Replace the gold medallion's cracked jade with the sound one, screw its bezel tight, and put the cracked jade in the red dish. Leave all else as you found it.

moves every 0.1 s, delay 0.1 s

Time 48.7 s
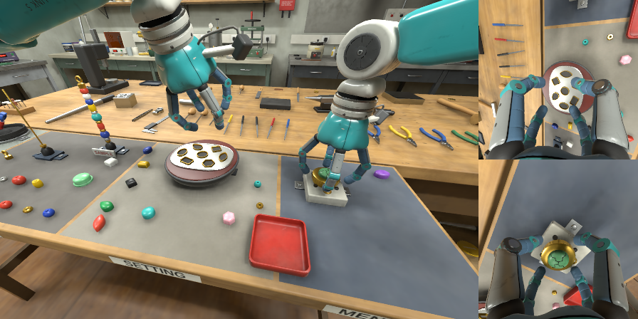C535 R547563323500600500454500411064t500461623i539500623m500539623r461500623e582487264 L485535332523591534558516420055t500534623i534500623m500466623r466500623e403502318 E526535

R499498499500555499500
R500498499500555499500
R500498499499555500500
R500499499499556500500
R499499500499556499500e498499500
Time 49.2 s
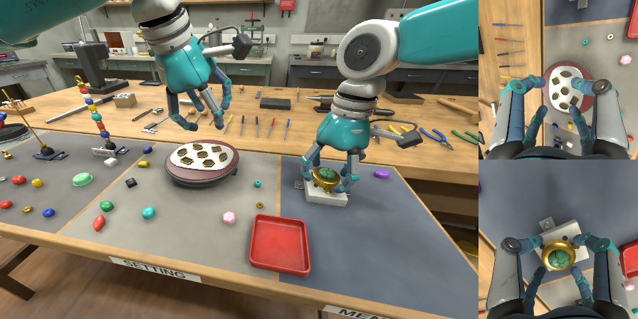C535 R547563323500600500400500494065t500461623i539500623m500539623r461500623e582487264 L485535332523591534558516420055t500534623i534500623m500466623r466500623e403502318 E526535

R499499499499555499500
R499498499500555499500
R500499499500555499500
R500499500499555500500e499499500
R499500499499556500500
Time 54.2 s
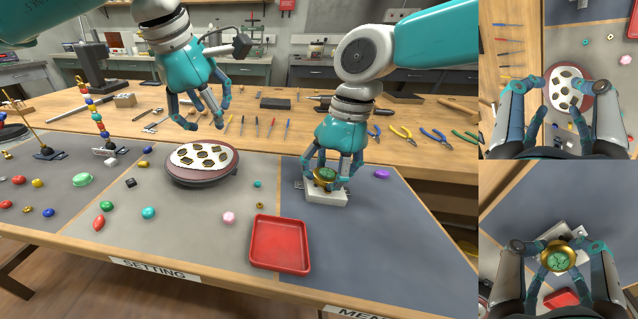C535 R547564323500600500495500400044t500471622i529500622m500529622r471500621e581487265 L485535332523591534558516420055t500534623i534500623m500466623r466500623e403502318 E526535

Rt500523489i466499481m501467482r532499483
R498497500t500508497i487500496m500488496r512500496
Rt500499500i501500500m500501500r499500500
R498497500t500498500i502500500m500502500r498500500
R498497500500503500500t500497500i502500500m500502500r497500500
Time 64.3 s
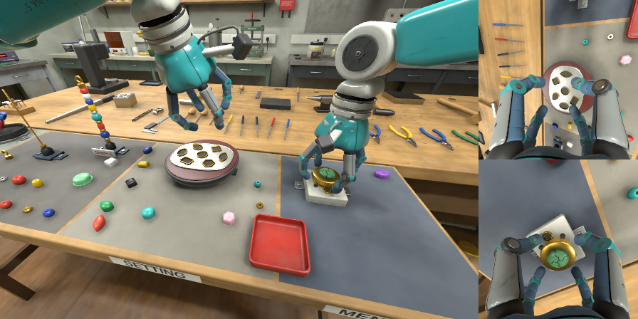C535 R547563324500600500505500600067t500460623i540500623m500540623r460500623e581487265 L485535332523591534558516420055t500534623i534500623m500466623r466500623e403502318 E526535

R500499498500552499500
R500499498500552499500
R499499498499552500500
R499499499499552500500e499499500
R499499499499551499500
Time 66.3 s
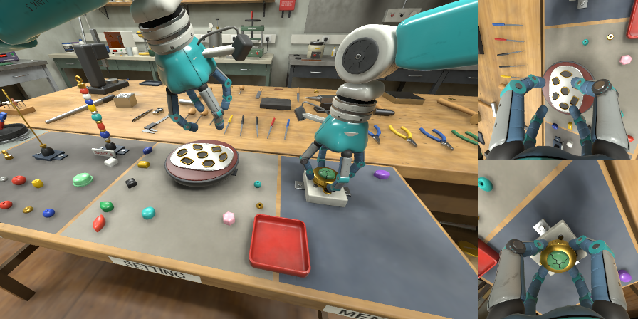C535 R547564323500600500600500499045t500470622i530500622m500529622r471500622e581487264 L485535332523591534558516420055t500534623i534500623m500466623r466500623e403502318 E526535

R501497500501448501500
R501497501501447500500e499498501
R501497501501447500500m500461475
R501497501501448501500
R500497501501448501500e499498502
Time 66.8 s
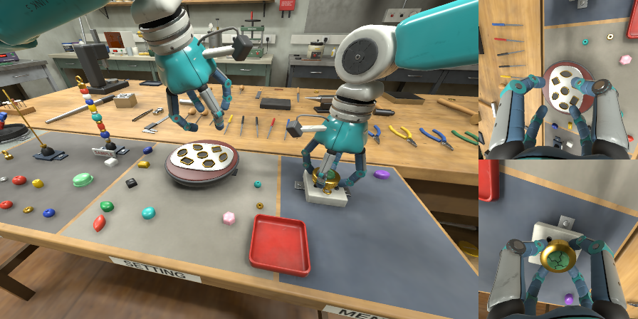C535 R547564323500600500558500582045t500470622i530500622m500528622r472500622e581487264 L485535332523591534558516420055t500534623i534500623m500466623r466500623e403502318 E526535

R500497501501447500500
R500497502501447500500
R500498502500448501500
R500498502501447501500e498499501
R499497501501447501500
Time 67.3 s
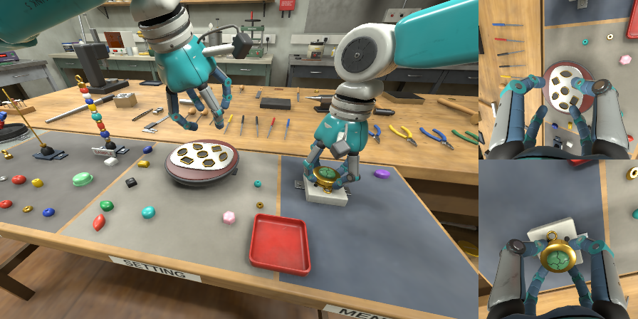C535 R547563324500600499464501593045t500470622i530500622m500528622r472500621e581487265 L485534332523591534558516420055t500534623i534500623m500466623r466500623e403502318 E526535

R499497501501448501500
R499498501501448501500
R498498501501447501500i459499473r539499475e498498501
R498498501501447501500
R498498501501447501500
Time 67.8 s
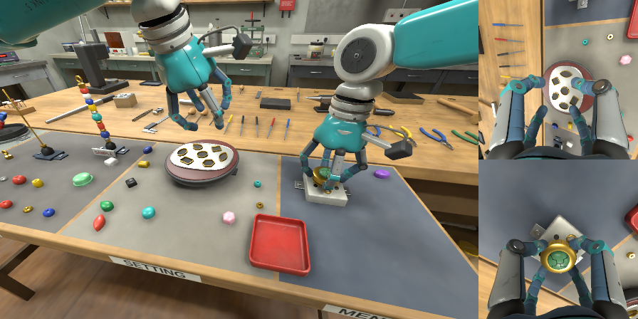C535 R547564324500600500402500521045t500471622i530500622m500528622r472500621e581487265 L485535332523591534558516420055t500534623i534500623m500466623r466500623e403502318 E526535

R498498500501447501500
R498498500501447501500e499498501
R498498500500447501500
R498498500501448501500
R498498499501448501500i459499473m501460474r539499475
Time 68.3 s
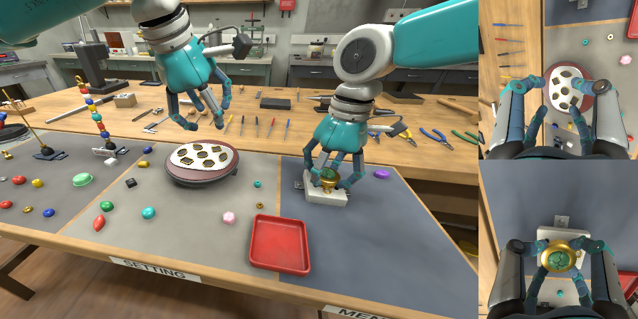C535 R546564323500600500429500429045t500471621i530500622m500529622r472500621e581487265 L485535332523591534558516420055t500534623i534500623m500466623r466500623e403502318 E526535

R499498499500451501500i459499473m501460474r539499475
R499498499500458501500i459499473m501460474r539499475e499498501
R499498499501475500500i459499473m501460474r539499475
Ri459499473m501460474r539499475
R499498499500499500500i459499473m501460474r539499475
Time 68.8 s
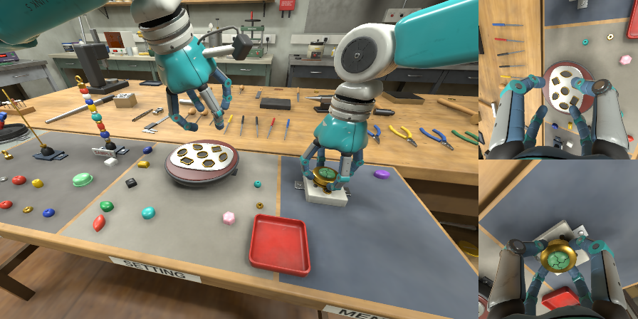C535 R546564323500600500499500400045t500471621i530500622m500529622r472500621e581487265 L485535332523591534558516420055t500534623i534500623m500466623r466500623e403502318 E526535

Ri459499473m501460474r539498475
Ri459498473m501461474r539498475
R499497499i459498473m501460474r539498475
R499495499i459498473m501461474r539498475
Ri459498473m501461474r539498475
Ri459498473m501461474r539498475
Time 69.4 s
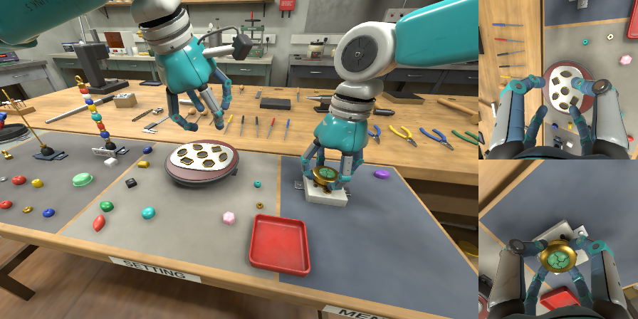C535 R546563323500600500500500400045t500471621i530500622m500529622r472500621e581486265 L485535332523591534558516420055t500534623i534500623m500466623r466500623e403502318 E526535

Ri459498473m501461474r539498475
Ri459498473m501461474r539498475
R500497500i459498473m501461474r539498475
R500492500i459498473m501461474r539498475
R500485499i459498473m501461474r539498475 L500499499
R501477498i459498473m501461474r539498475 L505500498500500501500
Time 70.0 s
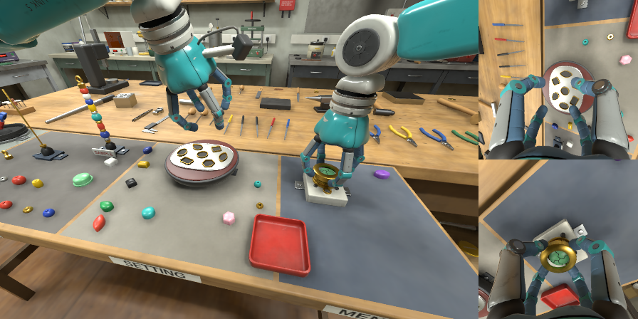C535 R546561323500600500500500400045t500471621i530500622m500529622r472500621e581485265 L485535332523591534558516420055t500534623i534500623m500466623r466500623e403502318 E526535

R503471497501500500500i459498473m501460474r539498475 L511501497499500501500
R514472491505500499500i459498473m502460474r539498475 L521504496497500502500
R528479482509500497500i459498473m502460474r539498475 L531507495495500503500
R539487475512500497500i459498473m502460474r539498475e552480474 L541510494493500505500
R543493471514500497500i459498473m502460474r539498475e554482466 L545511493492500505500
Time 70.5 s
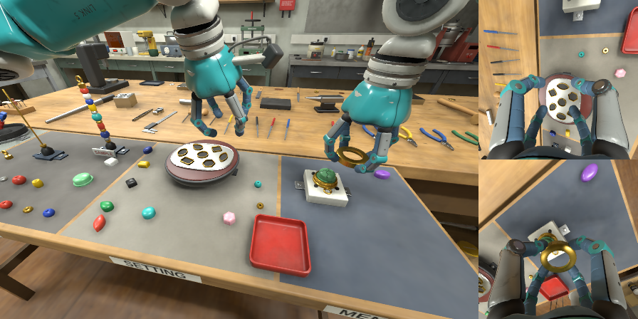C535 R555548318503599510500510400045t500471621i530500622m500529622r472500621e594477261 L496538331519594529558513419055t500534623i534500623m500466623r466500623e414504320 E526535

R544496469515500497500i459498473m502460474r539498475e551487461 L546511492492500505500
R543496470515500497500i459498473m502460474r539498475e545491459 L546511492493500505500e530504501
R539496472513500497500i459498473m502460475r539498476 L547511492493500505500e553499495
R534497476511500497500i459498473m502460475r539498476 L547511493493500506500
R524498483508500498500i459498473m502460475r539498476 L546512492492500505500
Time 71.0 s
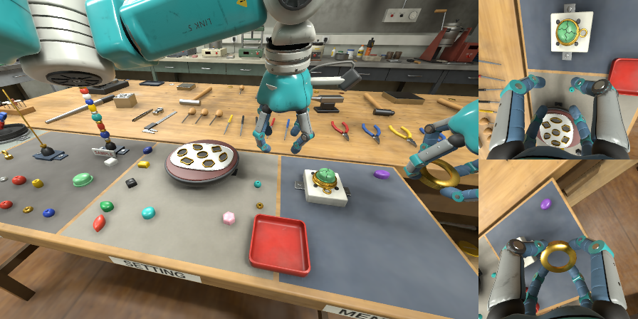C535 R578547304508593536502536407045t500471621i530500622m500529622r472500621e620470240 L522545327509599514557507418055t500534623i534500623m500466623r466500623e443506322 E526535

R514498490505500499500i459498473m502460474r539498475 L545512493493500504500
R506498495i459498473m502460474r539498475 L540510494494500504500
Ri459498472m502460474r539498475 L534508495494500504500
Ri459498472m502460474r539498475 L524506496496500502500
Ri459498472m502460474r539498475 L514503497498500501500
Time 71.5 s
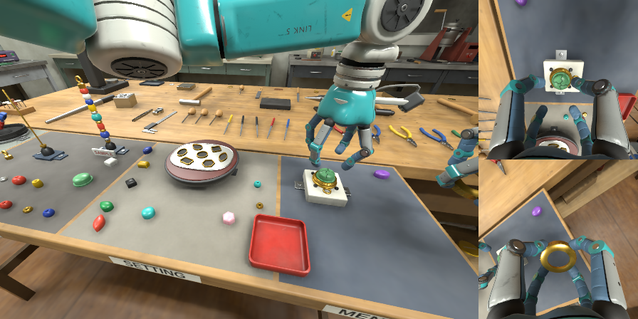C535 R583546300510590542502542409045t500471621i529500622m500529622r472500621e626469232 L544551324501600501556501417055t500534623i534500623m500466623r466500623e471502314 E526535

R499498499501500500500i459498473m502460475r539498476 L505500499
Ri459498473m502460475r539498476 L501499500
Ri459498472m502460474r539498475
Ri459498472m502460474r539498475
Ri459498472m502460474r539498475 L499499499t500495500i496500500m500504500r504500500
Ri459498472m502461474r539498475 L497503499i495500500m500505500r505500500
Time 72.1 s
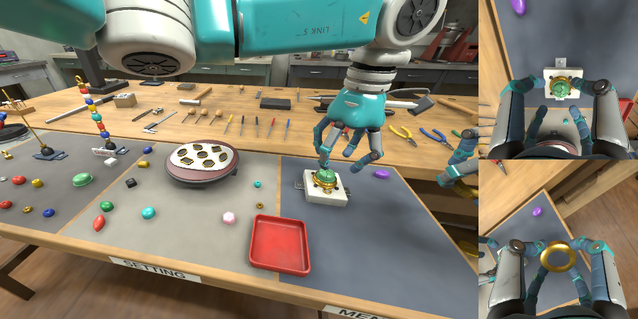C535 R583546300509590542502542409045t500471621i529500622m500529622r472500622e626470231 L546552323500600500556500417055t500534623i534500623m500466623r466500623e475500311 E526535

Ri459498473m502461475r539498476 L495507498t500495500i495500500m500505500r505500500
Ri459498473m502461475r539498476 L494512498t500496499i494500499m500506499r506500499
Ri459498472m502461474r539498475 L494515498t500488496i484500494m500516494r516500494
Ri459498472m502461474r539498475 L496513498t500496499i495500499m500505499r505500499
Ri459498472m502461474r539497475 L498509499t500502501i502500501m500498501r498500501
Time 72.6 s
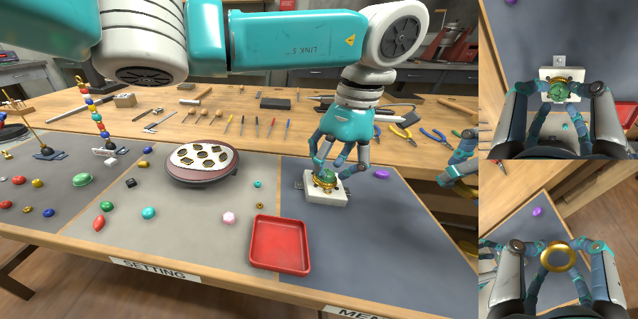C535 R583546300509590542502542409045t500471621i529500622m500529622r472500622e626470231 L544559323500600500557500418033t500524621i523500621m500477621r477500621e473503311 E526535

Ri459498473m502461475r539497476 L499504499
Ri459498473m502461475r539497476
Ri459498472m502461474r539497475
Ri459498472m502461474r539497475
Ri459498472m502461474r539497475 Lt500496500i496500500m500504500r504500500
Ri459498473m502461475r539497476 Lt500488500i489500500m500511500r511500500
Ri459498473m502461475r539497476 Lt500488500i488500500m500512500r512500500
